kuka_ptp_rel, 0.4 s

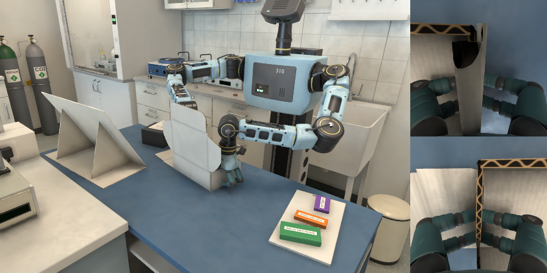R joints 84 39 -101 98 83 -76 -23, 470 -147 881, 1 0 -100, 12 99 0, 0, tips 19 -7 107, 19 6 107, -19 6 106, -19 -6 106. L joints 58 20 -67 83 59 -96 -41, 494 65 875, 1 -2 -100, 11 99 -2, 5, tips 19 8 106, 19 -13 106, -19 -13 107, -19 7 105. Torso joints 719. Base. Camera 1176 582 1407, -69 -62 -38, -67 74 1

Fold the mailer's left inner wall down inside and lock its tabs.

R: PTP_REL {A1 0.08, A2 0.36, A3 -0.03, A4 0.64, A5 -0.14, A6 -0.01, A7 0.30}
L: PTP_REL {A1 -3.40, A2 4.33, A3 5.73, A4 2.97, A5 6.06, A6 5.08, A7 -4.55}
L: GRIP(0.0)
L: SET_ring({ring_x 0.0, ring_y -0.9, ring_z -0.7})
